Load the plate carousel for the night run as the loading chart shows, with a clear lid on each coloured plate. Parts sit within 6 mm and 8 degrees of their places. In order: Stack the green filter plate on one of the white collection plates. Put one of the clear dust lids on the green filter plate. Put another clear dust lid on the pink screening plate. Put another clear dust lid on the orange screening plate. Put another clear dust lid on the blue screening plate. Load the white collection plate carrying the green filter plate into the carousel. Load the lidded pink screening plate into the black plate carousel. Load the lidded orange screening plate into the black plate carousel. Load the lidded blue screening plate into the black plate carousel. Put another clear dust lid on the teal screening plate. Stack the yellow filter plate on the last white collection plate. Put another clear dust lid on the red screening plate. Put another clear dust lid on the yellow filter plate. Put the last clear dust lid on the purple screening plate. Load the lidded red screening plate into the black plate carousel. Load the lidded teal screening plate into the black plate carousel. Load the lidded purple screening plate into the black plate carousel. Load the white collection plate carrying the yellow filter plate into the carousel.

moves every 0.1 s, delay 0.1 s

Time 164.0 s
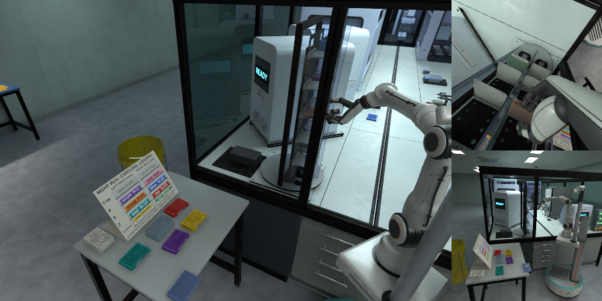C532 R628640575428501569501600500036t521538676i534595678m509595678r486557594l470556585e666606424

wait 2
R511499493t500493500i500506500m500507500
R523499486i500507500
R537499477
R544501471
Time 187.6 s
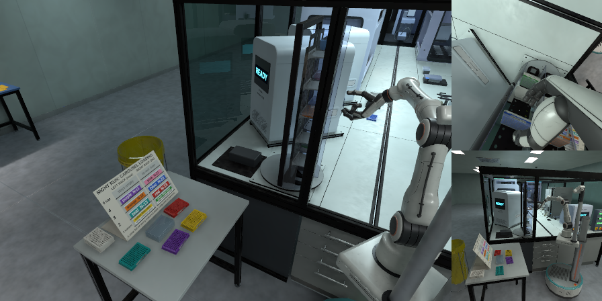C532 R665642587434506575495599488095t521508677i534625679m509625678r486557594l470556585e674610443

R476516449479514505500t500483499i500517499m500517499
R468517449478515506500t500488501i500514500m500517500
R468518448478515506500t500488499i500513499m500514499
R469519448479514506500t500491499m500508500
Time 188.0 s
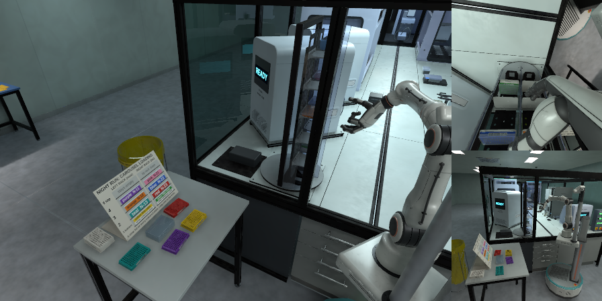C532 R655650568450523583482592464131t521491677i534643678m509644678r486557594l470556585e667606423

R469518448480514507500
R470517449480514508500i500501500
R471518449480513509500
R470518450479514510500
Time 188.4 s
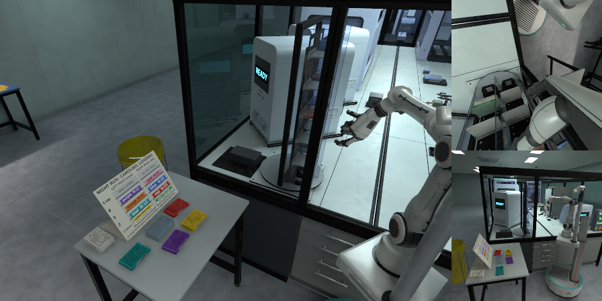C532 R643659545465542584461575447136t521486676i534647678m509647678r486557594l470556585e664607406

R470518452479515511500
R470518457481514512500
R469519460482515513500
R469519466483516514500
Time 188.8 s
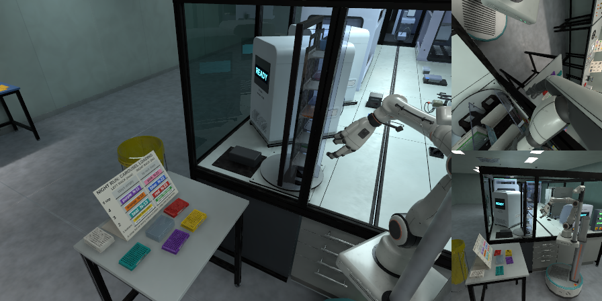C532 R631668525477559577436551442136t521486676i534647678m509647678r486557594l470556585e666609394

R470519470483517515500
R470519476485517516500
R470519481486517516500
R470518486487518516500
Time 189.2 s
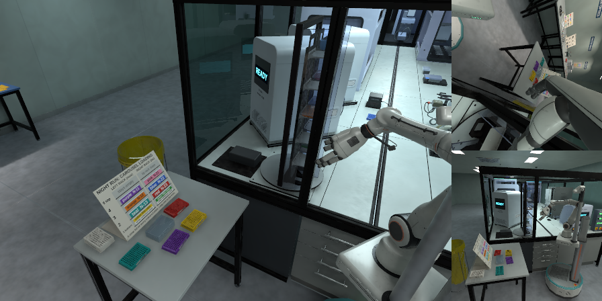C532 R618677514482571568414522455136t521486676i534647678m509647678r486557594l470556585e670611387

R470516490489518516500
R469515493490519517500
R468513496490520517500
R468511499491520517500
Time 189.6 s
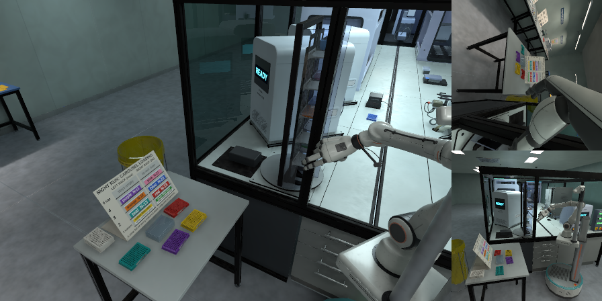C532 R605685510485578561402495482136t521486676i534647678m509647678r486557594l470556585e675613385

R468509502492520517500
R469508504493520516500
R469506504494521515500
R471506504494522514500
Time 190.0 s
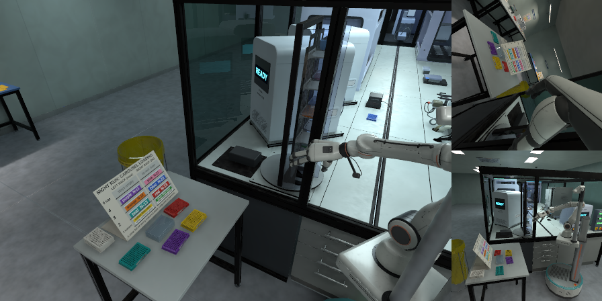C532 R591689512485582555405472516136t521486676i534647678m509647678r486557594l470556585e681612390

R473505503494522513500
R477505501494523511500
R481504498493524510500
R484502495492524509500
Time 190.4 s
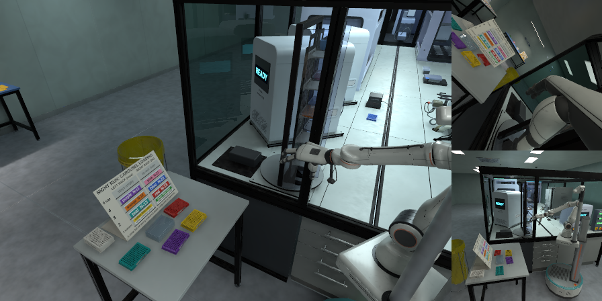C532 R580693513491586550423462552136t521486676i534647678m509647678r486557594l470556585e683609400

R486502494492523507500
R488503493492524506500
R489504491491524505500
R490502489490524505500
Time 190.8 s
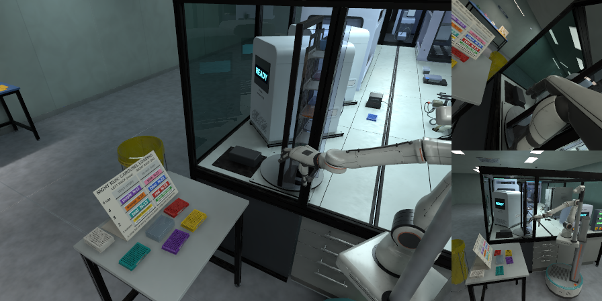C532 R575695509498592539452465580136t521486676i534647678m509647678r486557594l470556585e679607409

R491501488490524505500
R491500488490524505500
R490500487489524505500
R490499486488524504500
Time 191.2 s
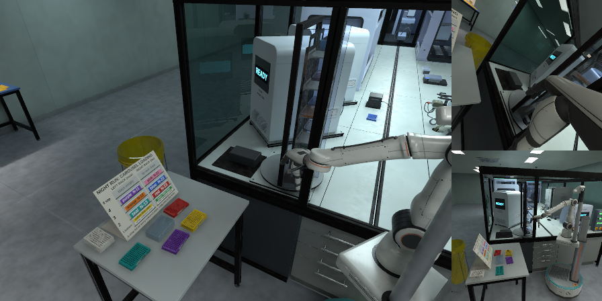C532 R572695503501597524488476596136t521486676i534647678m509647678r486557594l470556585e669606416

R490499485488523504500
R491499486488523504500
R492499488489521503500
R494499492491516502500
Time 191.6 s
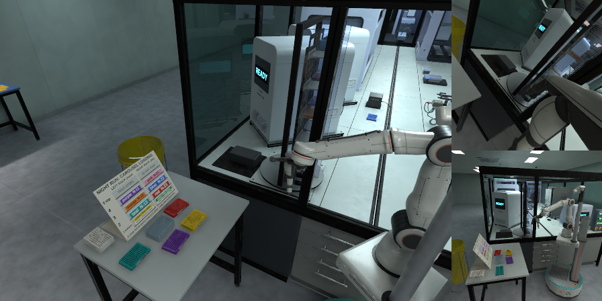C532 R568695495500600506523494597136t521486676i534647678m509647678r486557594l470556585e657606421

R496499495493511501500
R499499497
R500499499499501500500
hold
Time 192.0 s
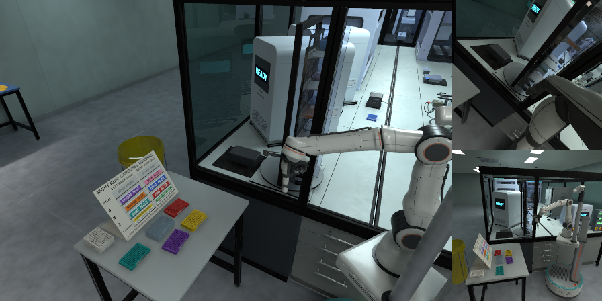C532 R566695494500600500533500595136t521486676i534647678m509647678r486557594l470556585e654607422

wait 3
R502500501
R503500502
hold
hold
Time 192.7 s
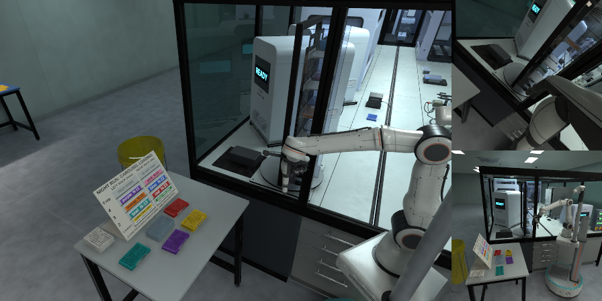C532 R567696494500600500532500595136t521486676i534647678m509647678r486557594l470556585e654607422

hold
B501501501
B504506504
B508512510
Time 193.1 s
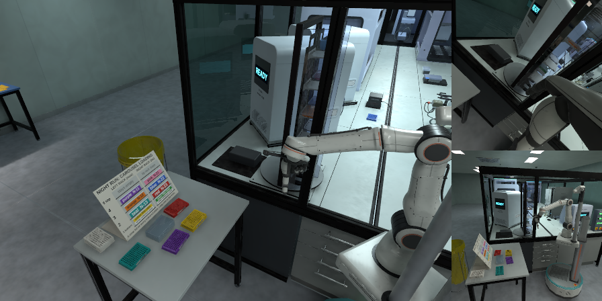C532 R565695494500600500532500595136t521486676i534647678m509647678r486557594l470556585e652607422

B513519516
B518526521
B522532525
B525537530
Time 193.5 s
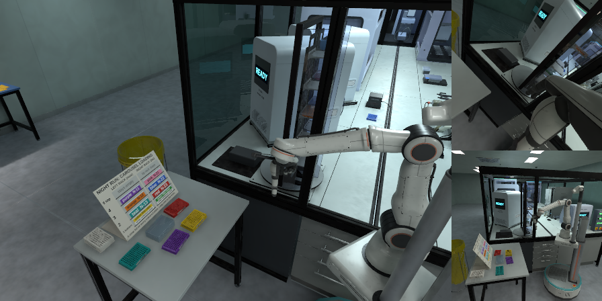C532 R543695488500600500525500597136t521486676i534647678m509647678r486557594l470556585e638607423

B528542535
B531547539
B534551542
B535553544
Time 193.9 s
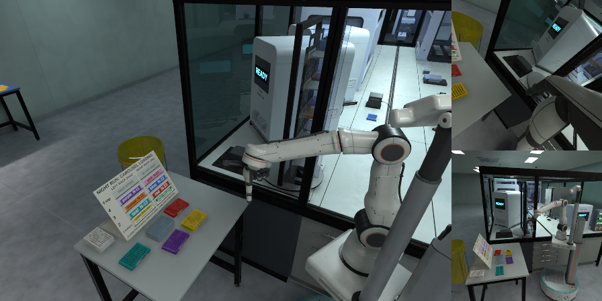C532 R514695477500600500515500599136t521486676i534647678m509647678r486557594l470556585e612607423

B537556546
B538559547
B538559548
B538559548
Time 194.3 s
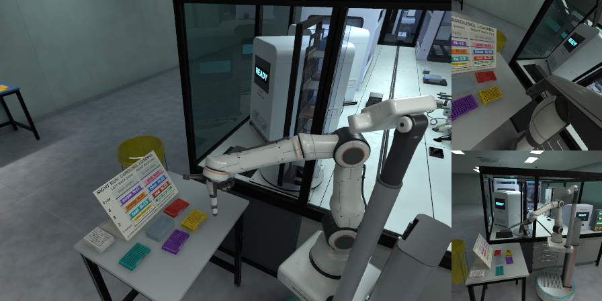C532 R474696458500600500500500600136t521486676i534647678m509647678r486557594l470556585e580607417

B537557547
B537556546
B534552543
B532549541
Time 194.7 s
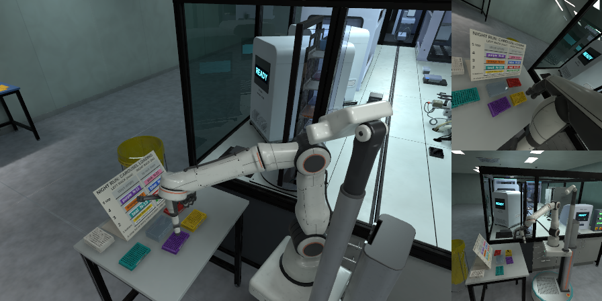C532 R439696433500600500486500599136t521486676i534647678m509647678r486557594l470556585e550607408

B530545537
B527540533
B523534528
B520529524
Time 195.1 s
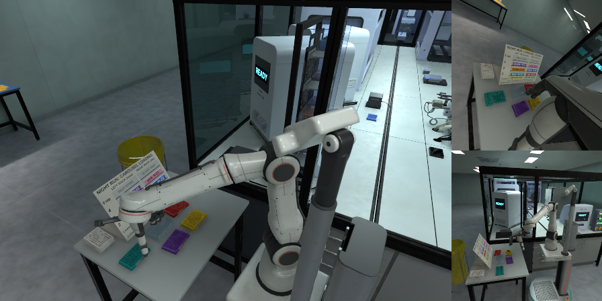C532 R416696412500600501476500597136t521486676i534647678m509647678r486557594l470556585e529607399

B516523519
B511516513
B506509508
hold
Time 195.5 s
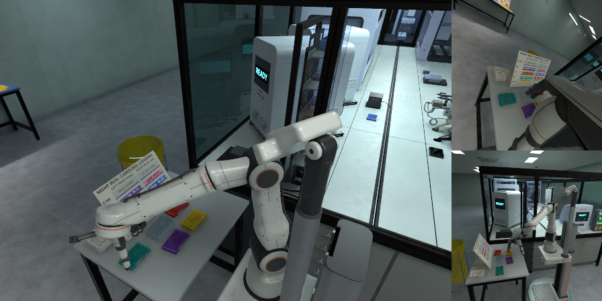C532 R407696402500600501472499596136t521486676i534647678m509647678r486557594l470556585e520607394

hold
hold
hold
hold
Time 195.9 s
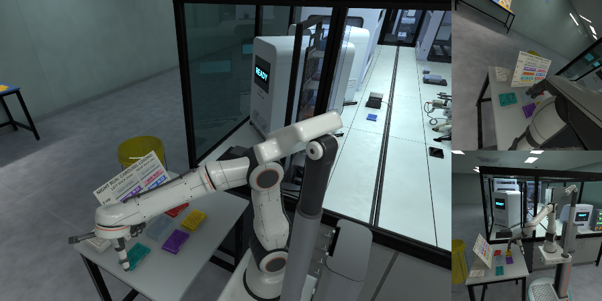C532 R407696402500600500472500596136t521486676i534647678m509647678r486557594l470556585e520607394

R501501501
R501505501e500506500
R501510501e500512500
R502515501e501517500
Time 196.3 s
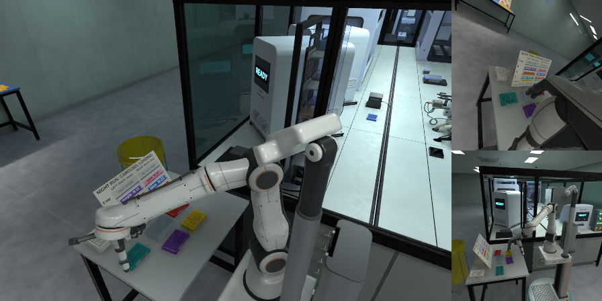C532 R407698402500600500472500596136t521486676i534647678m509647678r486557594l470556585e520609394

R502519501e500519500
R501524501e499520500
R501525501e498520500
R501522501e499520500
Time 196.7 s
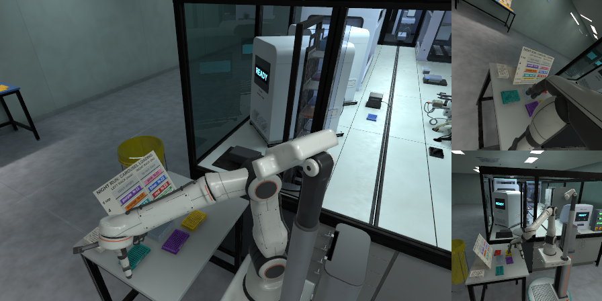C532 R407709402500600500472500596136t521486676i534647678m509647678r486557594l470556585e519618394

R501519500e500520500
R501519500e500521500
R501518501e501521500
R501518501e500521500
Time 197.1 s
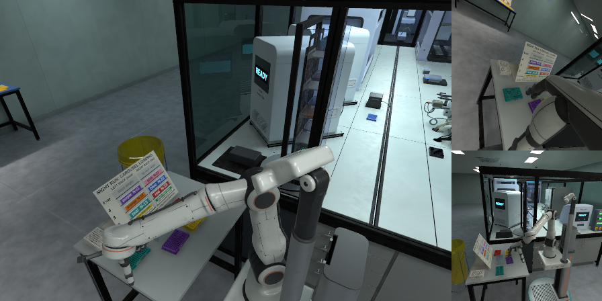C532 R407717402500600500472500596136t521486676i534647678m509647678r486557594l470556585e519627394

R501520501e500521500
R501521501e500521500
R501521501e500521500
R501520501e500521500
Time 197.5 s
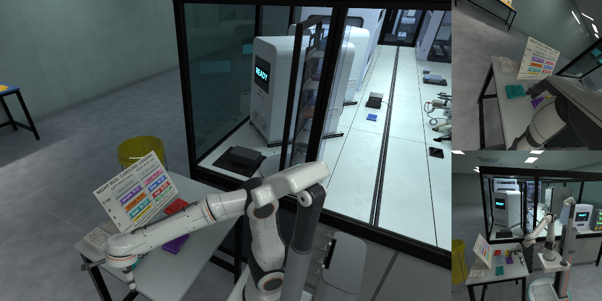C532 R407727402500600500472500596136t521486676i534647678m509647678r486557594l470556585e519636394

R501520500e500521500
R501519500e500521500
R501520501e500521500
R502521501e500521500
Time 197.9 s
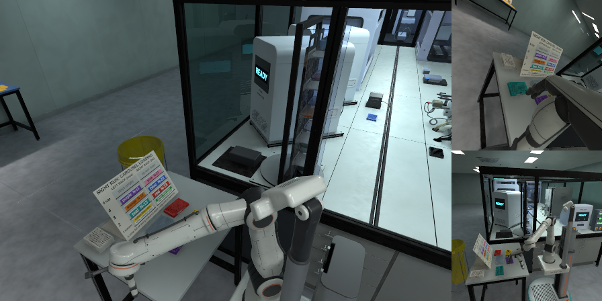C532 R407736402500600500472500596136t521486676i534647678m509647678r486557594l470556585e519646394

R502520501e500520500
R501519500e500520500
R501518501e500520500
R501517501e500520500
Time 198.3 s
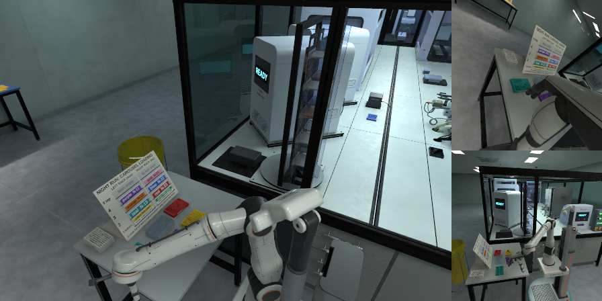C532 R407745402500600500472500596136t521486676i534647678m509647678r486557594l470556585e520655394

R501514501e501520500
R501509500e501516500
R501503500
hold
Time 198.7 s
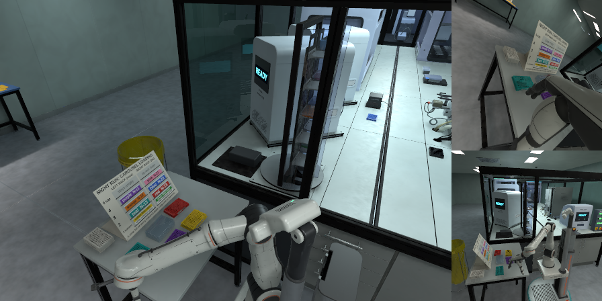C532 R408749402500600500472500596136t521486676i534647678m509647678r486557594l470556585e520661394

hold
hold
hold
R501500512500503500500
R502501525500506500500
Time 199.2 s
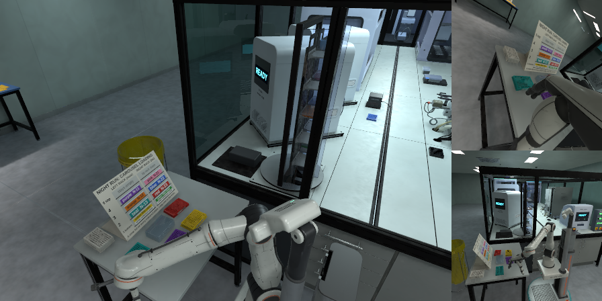C532 R408749402500600500472500596136t521486676i534647678m509647678r486557594l470556585e520661394

R502502540500510500500
R503502550500512500500
R503503558501514500500
R503503562501516500500
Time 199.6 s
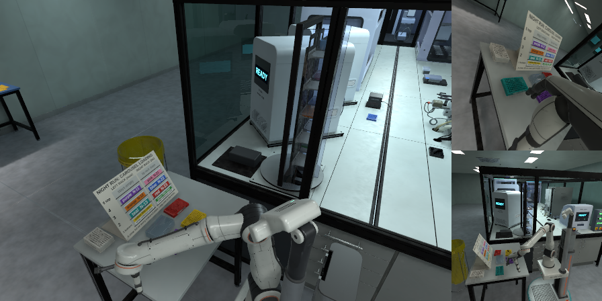C532 R408750421500600500488500599136t521486676i534647678m509647678r486557594l470556585e516661396

R503504563501516500500
R503504563502516500500
R503504562502515500500
R503505562502515500500
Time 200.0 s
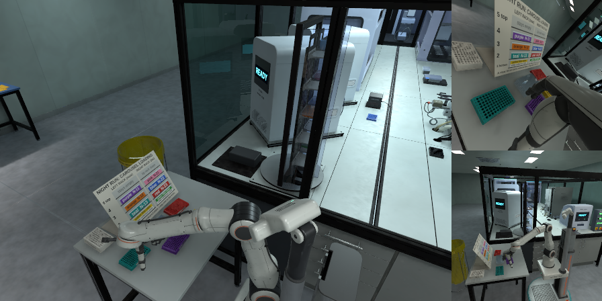C532 R408752448500600500512500599136t521486676i534647678m509647678r486557594l470556585e507664401

R503505559502515500500
R503504555502514500500
R503503548502512500500
R502502541502510500500
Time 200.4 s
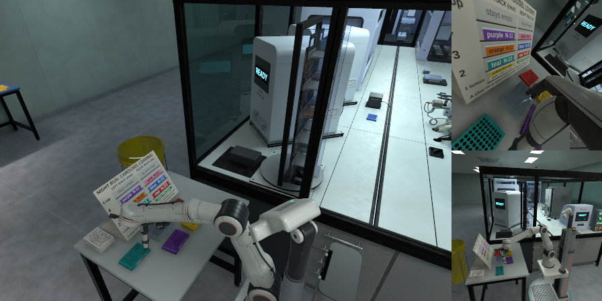C532 R409754473501600500533500594136t521486676i534647678m509647678r486557594l470556585e497668409

R502500532502508500500
R502499525502507500500
R501500517501505500500
R501500511
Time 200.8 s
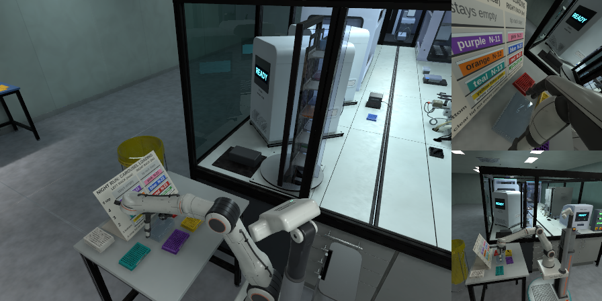C532 R409755487501600501544499590136t521486676i534647678m509647678r486557594l470556585e492672414

hold
R501499501
hold
hold
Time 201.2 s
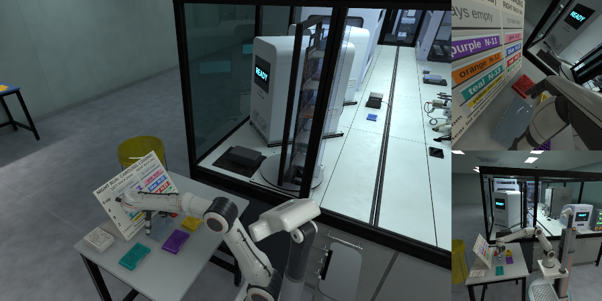C532 R409755489501600501545499590136t521486676i534647678m509647678r486557594l470556585e491672415

hold
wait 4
R501499499
R501499498
hold
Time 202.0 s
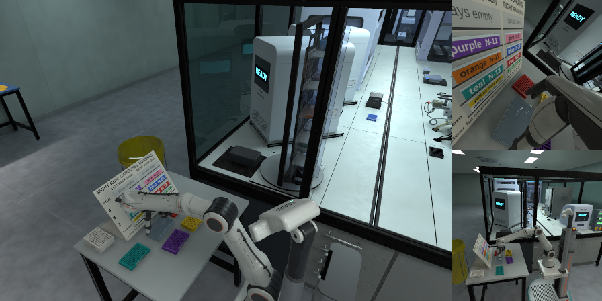C532 R409755488501600501544499590136t521486676i534647678m509647678r486557594l470556585e491672415

hold
hold
R501506500500502500500
R500513500
R500515500500501500500
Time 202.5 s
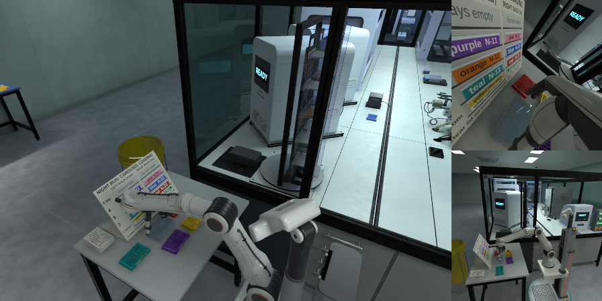C532 R409757488501600501546499589136t521486676i534647678m509647678r486557594l470556585e490673415

R501512499500501501500
R501508499
R501505500
R501502500
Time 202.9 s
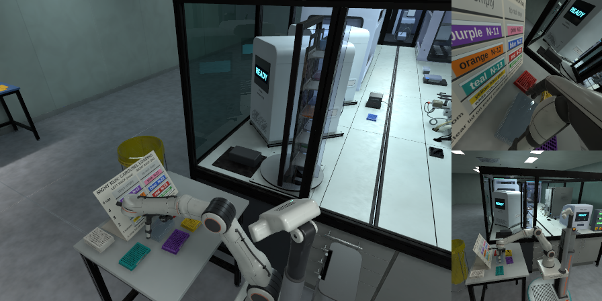C532 R409762488501600501547499588136t521486676i534647678m509647678r486557594l470556585e489673415

hold
hold
Rt500505501i500498500m500497500
Rt500507501i500492500m500492500
Rt500507501i500490500m500490500
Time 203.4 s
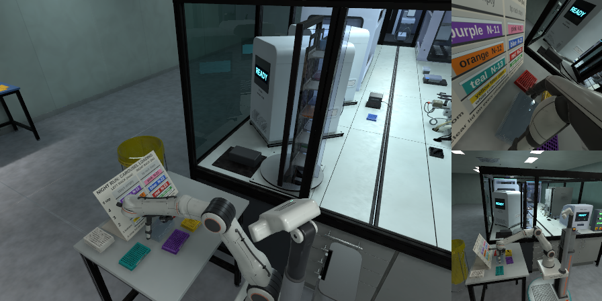C532 R409763488501600501547499588135t521489676i534644678m509645678r486557594l470556585e489673415

Rt500505500i500496500m500495500
Rt500502500m499500500
Rt500507502i500499501m500499500r500500498l501500498
Ri500497501r500500496l501500496
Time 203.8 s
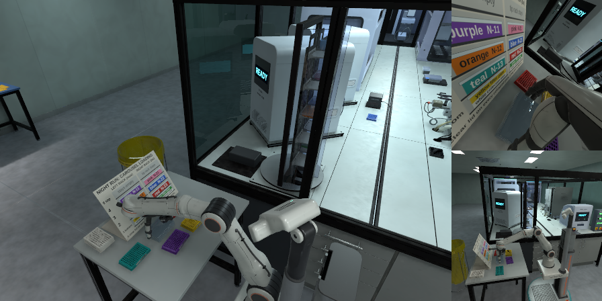C532 R409763488501600501547499588128t522491676i534640678m509641678r486557594l470556585e489673415

Rt500507501i500496500m500497500r500500496
Rr500500496l500500496
Rr500500496l500501496
Rr500500496
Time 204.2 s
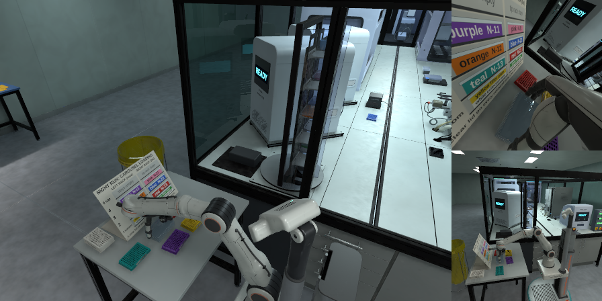C532 R409763488501600501547499588126t521492676i534639677m509640678r486557588l470556580e489673415

R501498500r499501497l500501497
R499491498
R497485493r499502498
R490486478
